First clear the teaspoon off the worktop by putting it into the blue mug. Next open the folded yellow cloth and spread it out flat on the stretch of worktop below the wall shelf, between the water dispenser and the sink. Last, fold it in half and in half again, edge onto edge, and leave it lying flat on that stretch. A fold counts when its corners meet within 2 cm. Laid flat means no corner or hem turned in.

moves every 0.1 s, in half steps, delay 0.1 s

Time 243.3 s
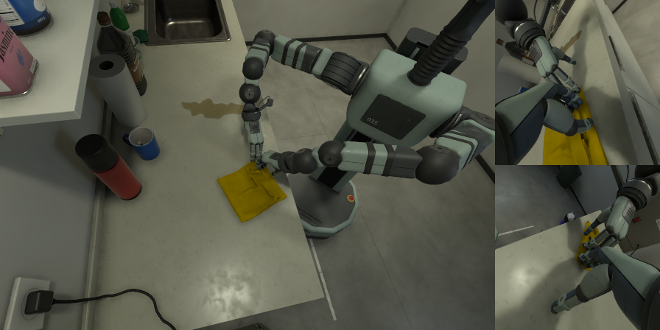C561 R519686373493600498528500404080t512490603i518589604m503590605r489591603e529640458 L532683349493600494568501427030t512482604i517439605m503439605r490439602e617614316

hold
hold
Lt500501500r500499500
L502500499502504500500
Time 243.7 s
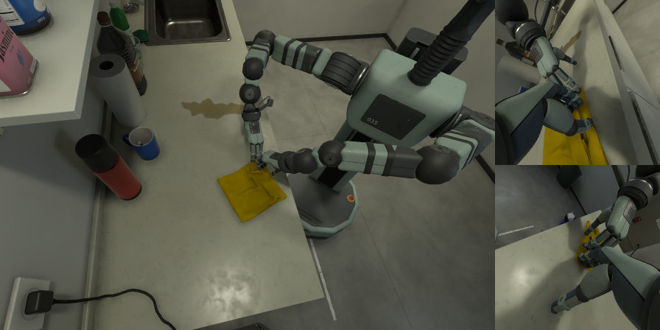C561 R520686373493600498528500404080t512490603i518589604m503590605r489591603e530640458 L532683349493600494568501427030t512482604i517439605m503439605r490439602e617614316

L503502497503506503500
L501502496503506503500
L502502499503504503500
hold
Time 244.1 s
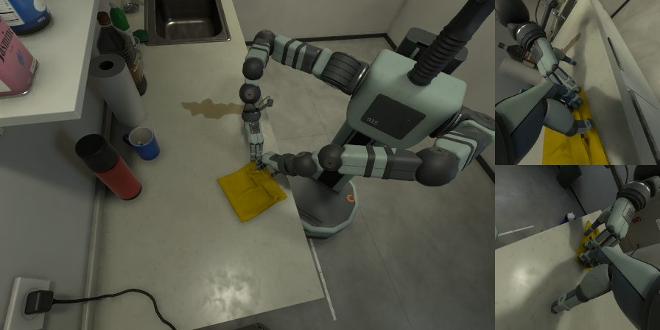C561 R520686373493600498528500404080t512490603i518589604m503590605r489591603e530640458 L532684349491600497565503424031t512482604i517439605m503439605r490438602e617615315

L504500501
L502500500
Lt500497500i500503500m500503500r500503500
L504500499t500496500i500504500m500505500r500505500
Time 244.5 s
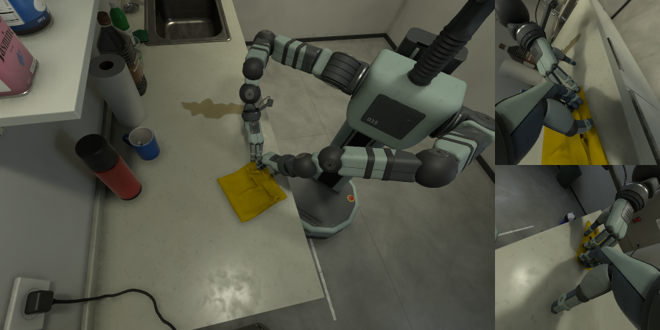C561 R520686373493600498528500404080t512490603i518589604m503590605r489591603e530640458 L532684349491600497565504424030t512482604i517439605m503439605r490438602e617616315

L507498498i500504500m500505500
L507498496t500497500i500504500m500505500r500505500
L507500496t500497500i500504500m500505500r500505500
L507502496t500497500i500504500m500505500r500505500
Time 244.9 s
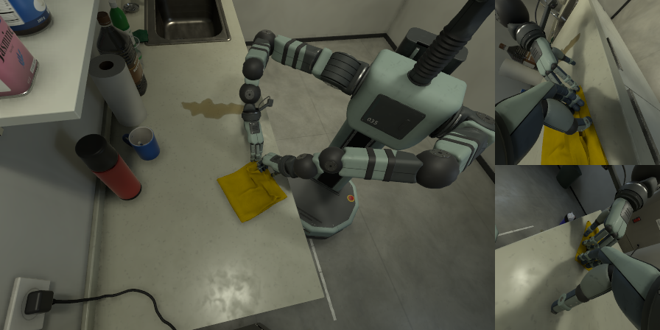C561 R520686373493600498528500404080t512490603i518589604m503590605r489591603e530640458 L532684348491600497565504424022t512478604i517444605m503444605r490444602e617616314

L507500496t500497500i500504500m500505500r500505500
L507500496t500497500i500505500m500505500r500505500
L507500498t500497500i500505500m500505500r500505500
L507502498t500496500i500505500m500505500r500505500
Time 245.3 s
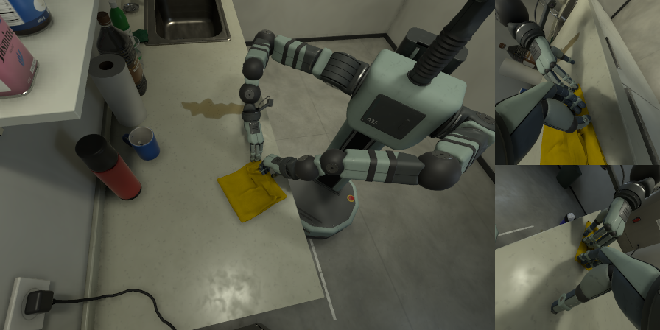C561 R520686373493600498528500404080t512490603i518589604m503590605r489591603e530640458 L533685347491600497565504424011t513475604i517450605m503451605r490451602e618616313

L507500498t500496500i500505500m500505500r500505500
L505500495t500496500i500505500m500505500r500505500
L505500497t500496501i500505500m500505500r500505500
L504502499t500496500i500506499m500506500r500505500
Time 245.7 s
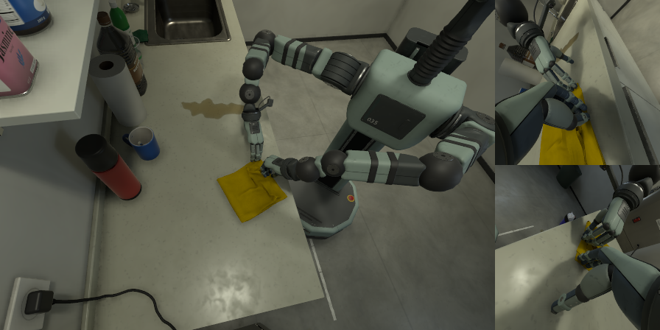C561 R520686373493600498528500404080t512490603i518589604m503590605r489591603e530640458 L534685346491600497565504424001t513470604i517455606m503457606r490457602e619616312

Lt500495500i500506498r500504500
Lt500494500
Lt500494500
Lt501492499m500501499
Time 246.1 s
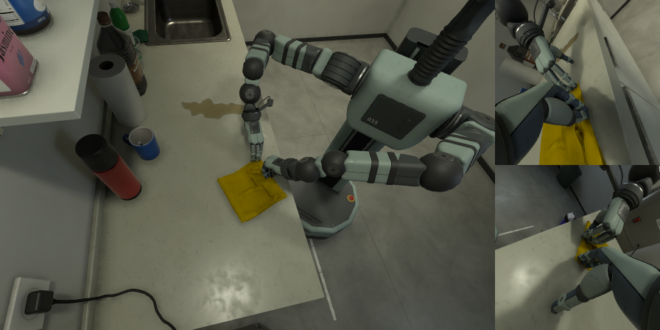C561 R520686373493600498528500404080t512490603i518589604m503590605r489591603e530640458 L534685346491600497565504424000t512468606i518459605m503462606r490461602e619616312

Lt501492498i500501500m500501499
L502500499t502488496i499504499m500503498
L502494500t502484493i499508496m501505497
R502500500 L501492502500502500500t502488495i499507497m501502498r499498500
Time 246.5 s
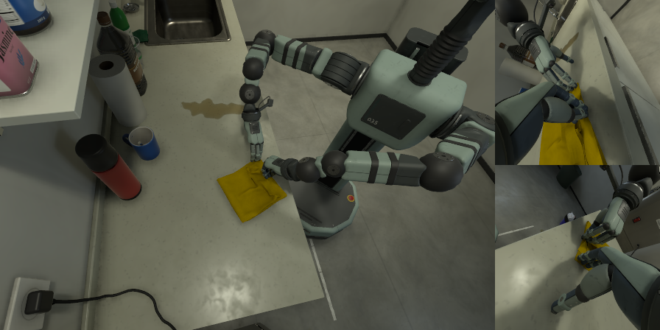C561 R520686373493600498528500404080t512490603i518589604m503590605r489591603e530640458 L534685346491600497565504424000t512464605i518457606m503461606r490461602e619616312

L499490504498502501500t501501498i500497500m500491501r499494500
L499492504498502501500t500515501i501485502m499485501r499482500
L497496505498504501500t500517501i500487500m500481500r499481500
L497500505498504501500t500516500i499487499r500486500
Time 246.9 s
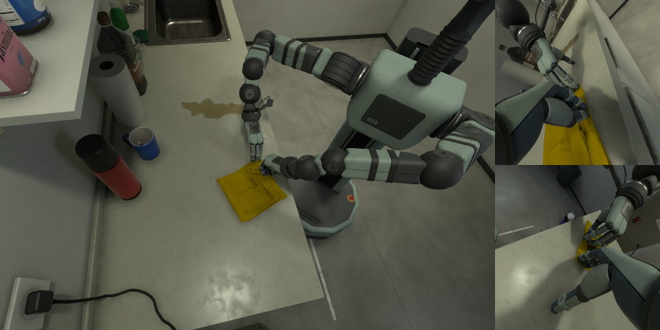C561 R520686373493600498528500404080t512490603i518589604m503590605r489591603e530640458 L533684347490599496564503423007t513470604i519449607m503451606r489450602e618615313

L497500505498504501500m500491499r501492500
Rm501500500 L497498505498502501500t500504500
L497498505498502501500t500502500
Rm501499500 L499498506498504501500
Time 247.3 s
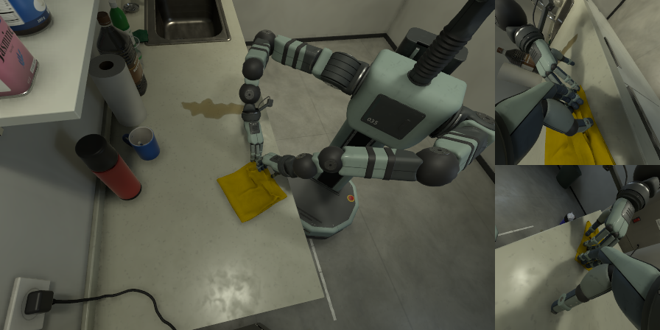C561 R520686373493600498528500404080t512490603i518589604m503590605r489591603e530640458 L532684348489599495562502421029t513482604i518440605m503439605r489439602e617615315

Rm500499500 L499498504497504503500
Ri500501500 L500500502
L500506502
L501506502
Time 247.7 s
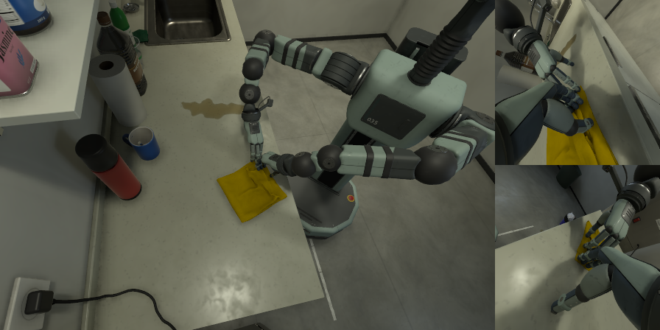C561 R520686373493600498528500404080t512490603i518589604m504590605r489591603e530640458 L531684348488599493560502420030t513482604i517440605m503439605r489439602e616615316

hold
L504500501
hold
hold
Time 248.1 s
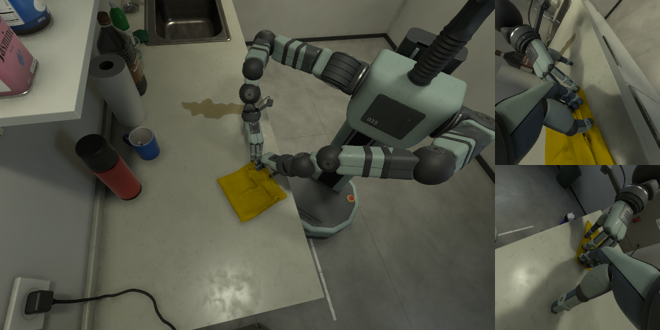C561 R520686373493600498528500404080t512490603i518589604m504590605r489591603e530640458 L531685348488599493560502420030t513482604i517440605m503439605r489439602e616615316

hold
R502500500 L504500501497500503500
R502502500 L508500502491500512500
L508502502490498514500
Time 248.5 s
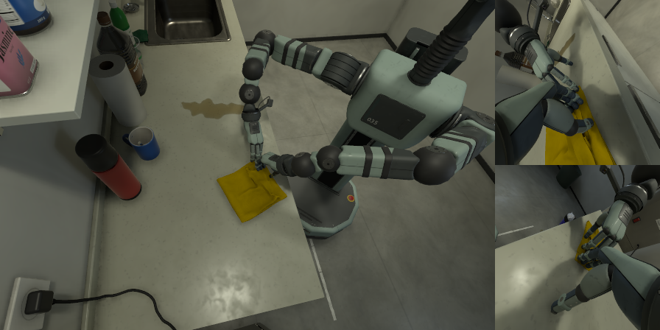C561 R519686373493600498528500404080t512490603i518589604m504590605r489591603e530640458 L531685348486599492560502420030t513482604i517440605m503439605r489439602e616615316

R504502501502500500500
L502502499
Rm500500501
R502504500
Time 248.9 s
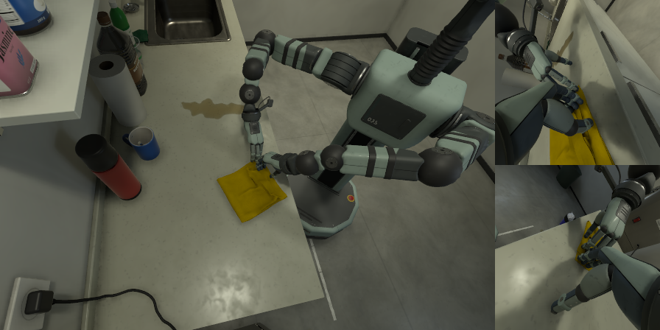C561 R520687373493600498528500404080t512490603i517589604m503590605r489591603e529640458 L531685348481597488561502420030t512482604i517440605m503439605r489439602e618614314

L502504499
Lt500497500i500503500m500503500r500504500
R501502502i500502499 L505502497t500495500i500504500m500505500r500506500
L505504495i500504500r500506500
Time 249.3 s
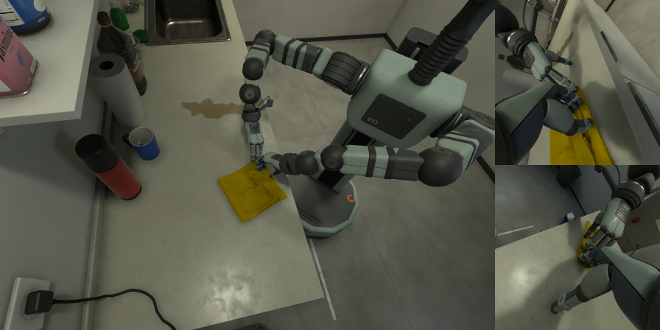C561 R520687373493600498528500404080t512490603i518589604m503590605r489591603e529640458 L531685348481597488561503420029t512482604i517440605m503440605r489439602e618614314

R502504500m500499500 L506504493t501496500i500505500m500505500r500506500
L508504494t500496500m500505500r500506500
L508504494i500506500m500505500r500506500
R502502500m500498501 L508504494t500497500i500502499m500505500r500506500
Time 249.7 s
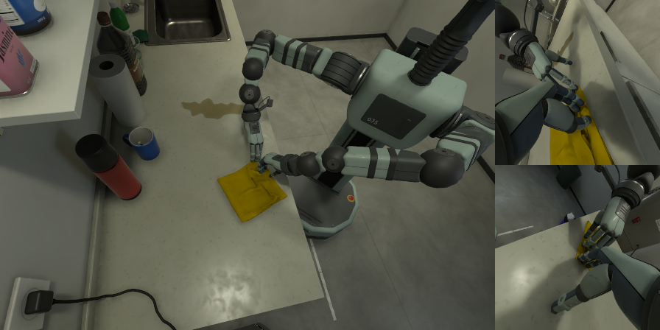C561 R519687373493600498528500404080t512490603i517588604m503590605r489591603e530640458 L532685348481597489561503420019t512476604i517442606m503447605r489448603e618614313

L508504492t501496500m500505500r500506500
L508504492498500500500m500505500r500506499
Ri501503499 L506504493t500496500i501501500m500505500r500506499
L506502493t500497500i501500500m500505500r500506500
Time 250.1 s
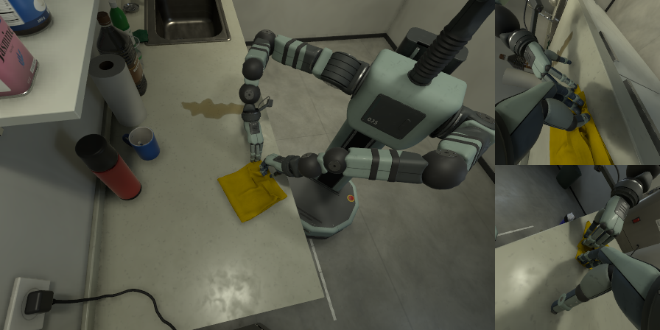C561 R519687373493600498528500404080t512490603i517588604m503590605r489591603e529640458 L533685346480597488560503420011t513471604i517442605m503453605r489456602e619613312

L508504494t500497500m500505500r500505500
Ri500501500 Lt500496500m500506500
R504504501i499499501m500497501 L505504497t500496500i500501500m500506500
L505504497t500496500i500501500
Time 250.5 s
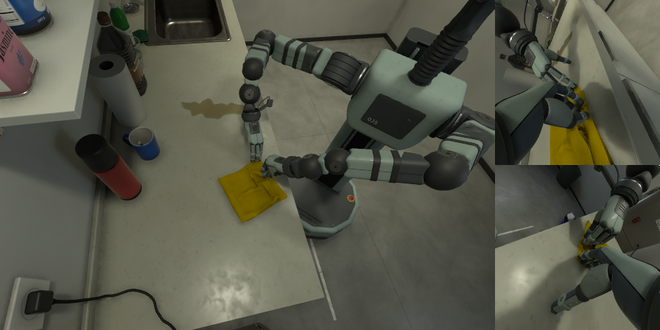C561 R519687373493600498528500404080t512490603i518591604m504590605r489591603e529640458 L533685346480597488560503420006t512468604i518440605m503459606r489461602e620613312

R501504502m500497500 Lt500496500
R501504502 Lt500495500i500501500
Lt500495500
Lt500494499
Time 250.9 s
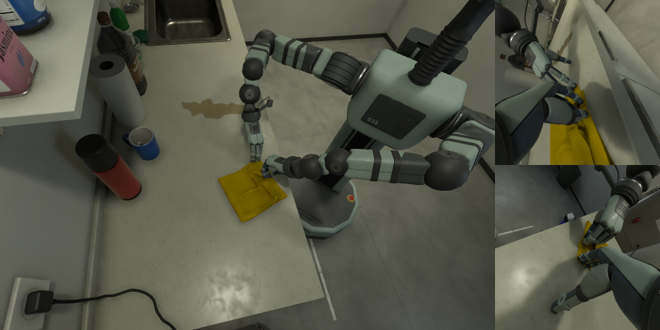C561 R520687372493600498528500404080t512490603i517588604m503590605r489591603e530640458 L533685346480597488560503420002t512465605i518439606m503461606r489462602e620613312

Lt501493497i500505499m501503498r500496500
Ri501501500m500497501 Lt501488495i500508498m501505497
Lt501486494i500510498m501506497
Ri501501499
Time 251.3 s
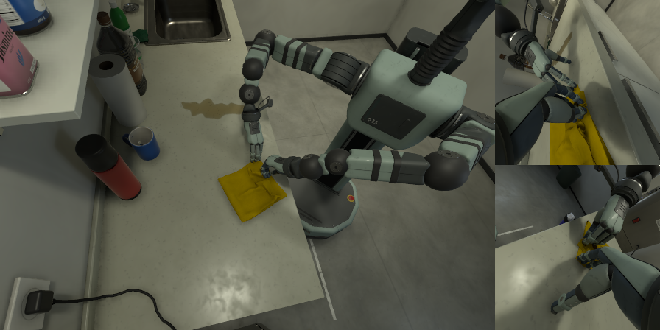C561 R520687373493600498528500404080t512490603i518589604m503590605r489591603e530640458 L533685346480597488560503420000t514457603i517443605m503463605r489458602e620613312

Ri500501500 Lt500493497
Rm500496502
L502500500500500500500
L502500499
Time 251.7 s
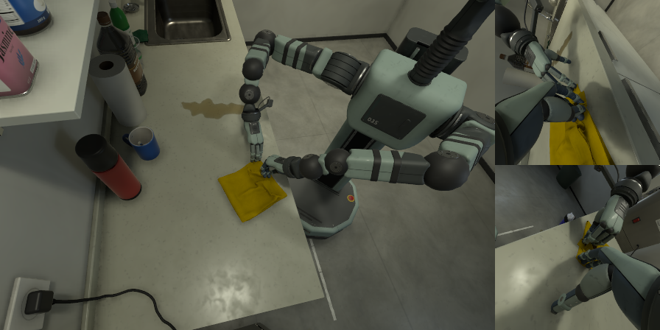C561 R520687373493600498528500404080t512490603i518590604m503590605r489591603e530640458 L533685346480597488560503420000t514455602i518443605m504465604r489458602e620613312

Ri500499500m500496501
hold
Rm500496501
hold
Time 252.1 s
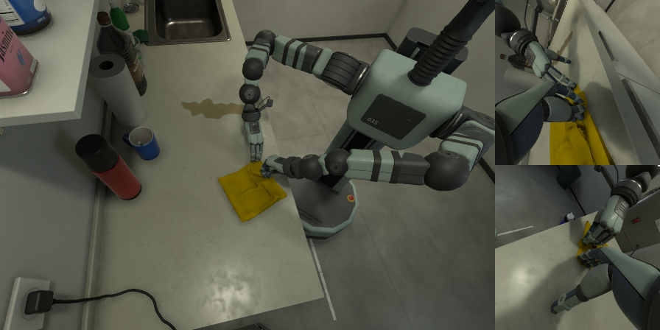C561 R520687372493600497528499404080t512490603i518589604m503590606r489591603e530640459 L533685345480597489560503420000t514455602i518443605m504465604r489458602e620613312

hold
hold
Rm500495500
hold
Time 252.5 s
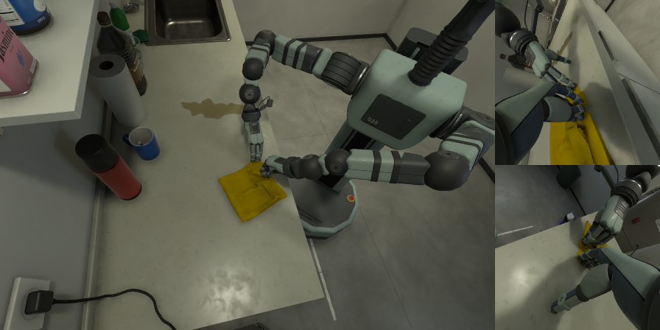C561 R520687372493600497528499404080t512490603i518589604m503590606r489591603e530640459 L533685345480597489560503420000t514455602i518443605m504465604r489458602e620613312

L502498500
L504496501
L504492501
L502490500
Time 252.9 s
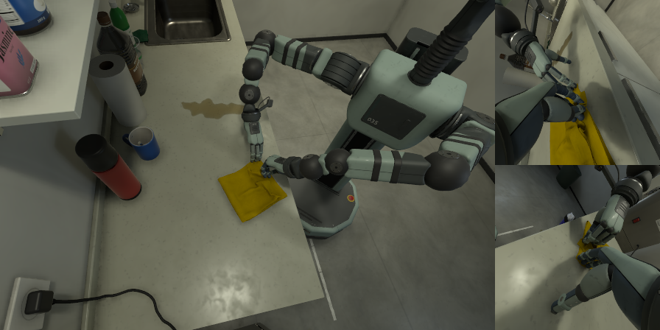C561 R519687372493600498528500404080t512490603i518589604m503589605r489591603e530640458 L534685345481597488560503420000t514455602i518443605m504465604r489458602e620613312

hold
Rm500497502 L502496500
hold
hold
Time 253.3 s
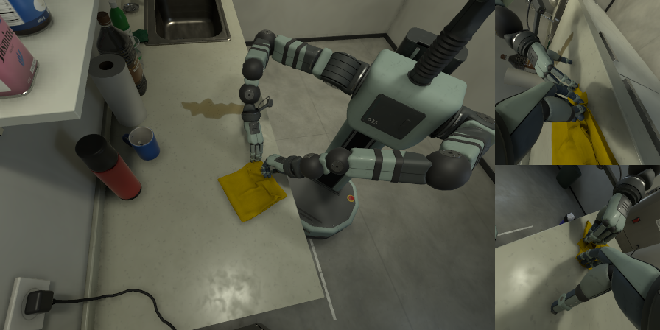C561 R519687372493600498528500404080t512490603i518589604m503589605r489591603e530640459 L533684345481597488560503420000t514455602i518443605m504465604r489458602e620612312

hold
L502496500
L501492502
Rm500498501 L499492504
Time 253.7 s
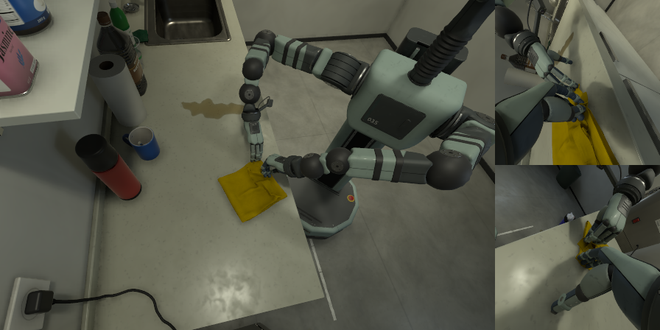C561 R519686373493600497528499404080t512490603i518589604m503589606r489591603e530640459 L533683345480597488560503420000t514455602i518443605m504465604r489458602e620612312

L498494508
Rm500498500 L496496509
L496498509
L496500509
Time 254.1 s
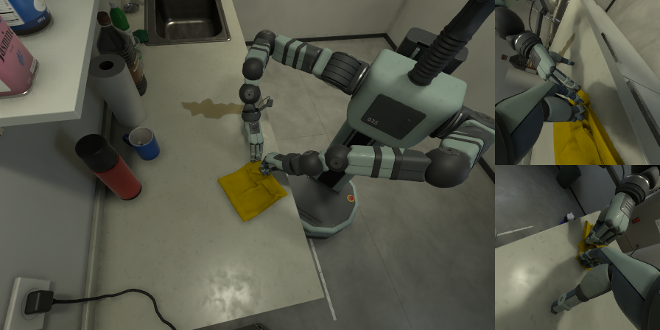C561 R519687373493600497528499404080t512490603i518589604m503589605r489591603e530640459 L532683347480597488561503420000t514455602i518443605m504465604r489458602e620612313

Rm500498501 L498500510
L499498506
Rm500499501
hold
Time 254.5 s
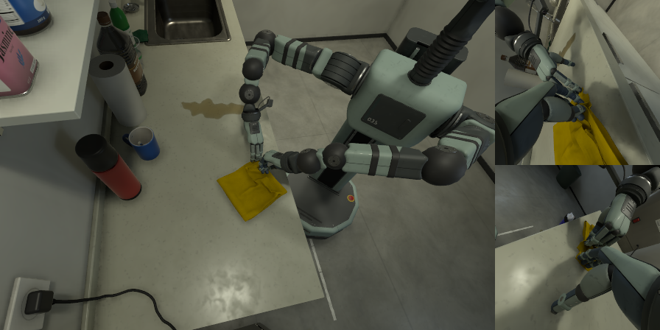C561 R519687373493600497528499404080t512490603i518589604m503589605r489591603e530640459 L531683348481597488561503420000t514455602i518443605m504465604r489458602e618612314

hold
L502504500t501486492i499510497m501503497
L502508500t502479487i499515495m501506496
L504510501
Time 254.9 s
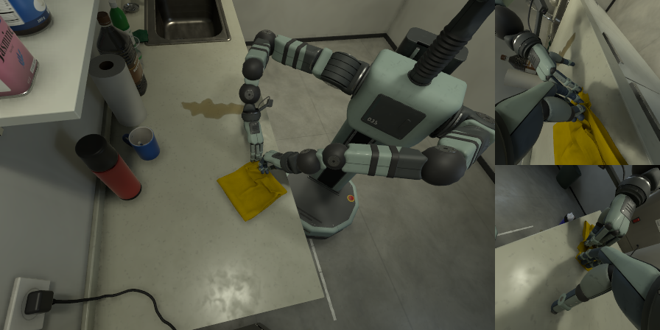C561 R519687373493600497528499404080t512490603i518589604m503589605r489591603e530640459 L531683348480597488561503420000t514455602i518443605m504466604r489458602e618612314

L504508501
Lt502489493i500512497m500497500r500497500
Lt500507500i500507499m499488503r500493500
Lt499519503i500503501m499480504r500489500
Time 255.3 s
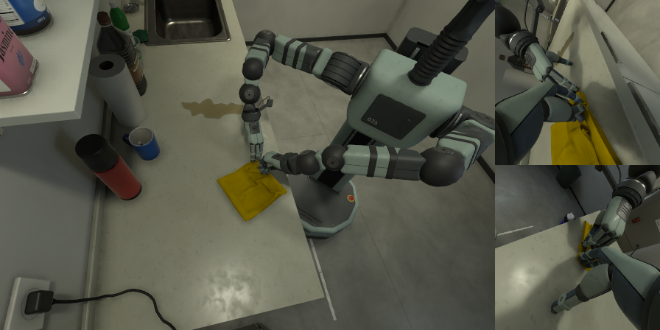C561 R519687373493600497528499404080t512490603i518589604m503589605r489591603e530640459 L532685348480597488560503420000t514455602i517443605m504468602r489457602e618613314

Rm500499500 Lt499521503i500501501m499484504r500490500
Lt498519502m500491501
Lt499508501i500499500m500493500
Rm500500501 Lt500502500m500495500
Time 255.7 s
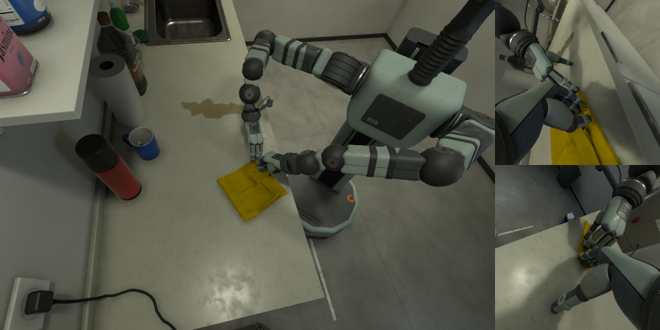C561 R519687373493600497528499404080t512490603i518589604m503589605r489591603e530640459 L531685348480597488560503420016t513477604i518446606m503450605r489445602e618613314

Lt500499500
hold
Lt500499500
hold
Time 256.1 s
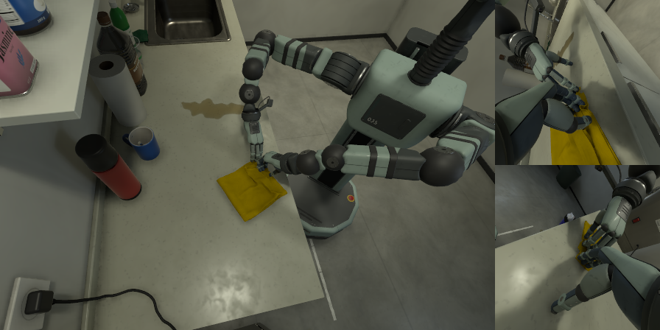C561 R519687373493600497528499404080t512490603i518589604m503590605r489591603e530640459 L531685348480597488560503420019t513477604i517445606m503446605r489445602e618613314

L502496499500498500500
R504492501m501500501 L503480497502488499500
R504480501 L503464495504474499500t500501500i500499500m500498500r500498500
R505476497m500499500 L506464491506468500500t500505500i500495500m500495500r500495500
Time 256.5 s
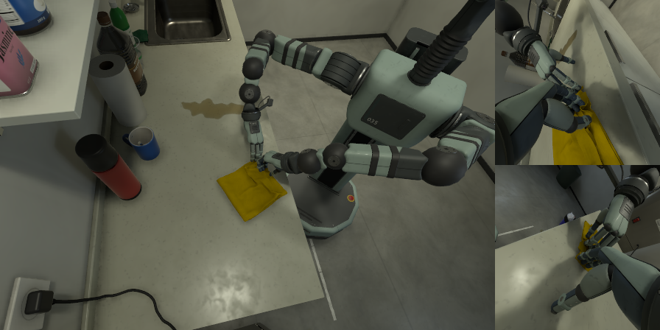C561 R519686373493600498528500404080t512490603i518589604m503590606r489591603e530640458 L531683348481598488563503423018t513476604i517445606m503445605r489445602e619612314

R509480498m500500499 L509474490506466500500t500506500i500494500m500494500r500494500
R509486498500502502500 L507486487506466500500
R507492498 L505492487506466500500
R507496498500504500500 L506498485506466500500e504506491
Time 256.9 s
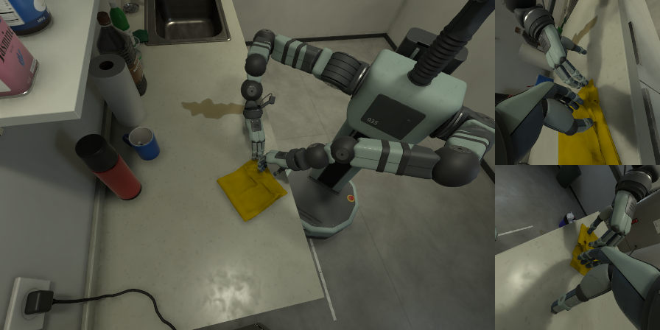C561 R520682372492600498527500404080t512490603i518589604m504590605r489591603e529639458 L532678345485598489582506444029t512482604i517440606m503439605r489439602e622608312

R507496498 L506500483506466500500
R509496498500502502500 L508502484506466500500
R509496498500502502500 L509502482506466500500
R509498498500504502500 L508500484506466500500
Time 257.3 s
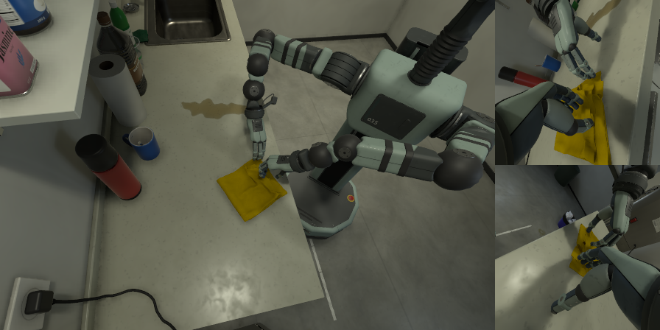C561 R521682371492600498525500403080t512490603i518589604m504590605r489591603e529639458 L533678342489599490594507467030t512482604i517439606m503439605r489439602e623609310

R509498498 L506500483506466500500
R509496498500502500500 L506502483506466500500
R507496496500504500500 L506502483506466500500
R507496496 L508502484506466500500
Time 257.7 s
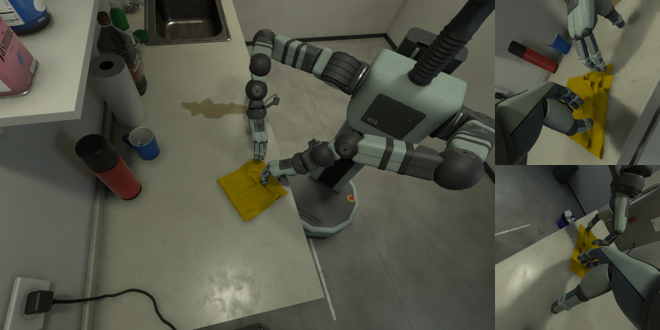C561 R522681371492600499523501403080t512490603i518589604m504590605r489591603e529638458 L534678338491599492599508489030t512482604i517439606m503439605r489439602e623609310

R509498496501502502500 L509502482506466500500
R509496498500502502500 L506500483506468500500
R509496498500504502500 L506500483506468500500e490510508
R509496498 L506502483506466500500
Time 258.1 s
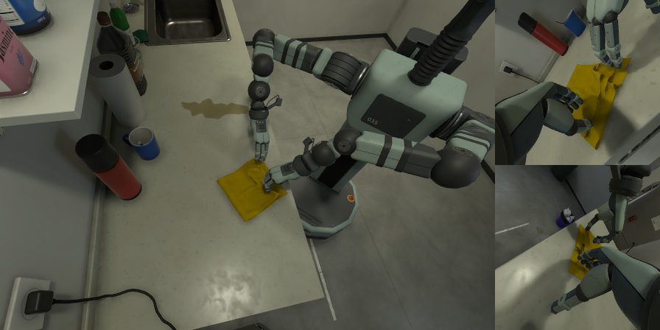C561 R524681370491600499521501402080t512490603i518589604m504590605r489591603e528638457 L535679334494600495598507517030t512482604i517439606m503439605r489439602e622609311

R509498496 L508502484507468498500
R507498498500502500500 L505500489504480499500
L505498497
hold
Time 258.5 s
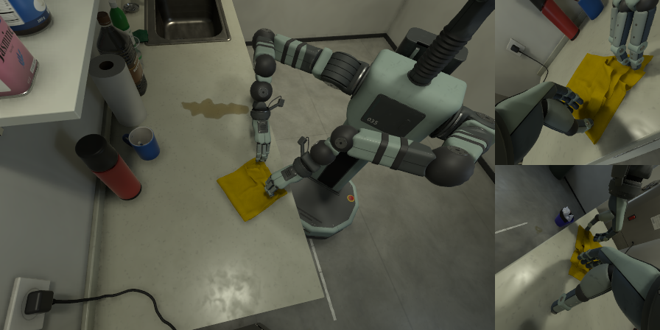C561 R525681369490600499519501402080t512490603i518589604m504590605r489591603e528637457 L536680331495600498593505536030t512482604i517439606m503439605r489439602e620610313

hold
hold
hold
R495508495497498505500 L504510499499498506500
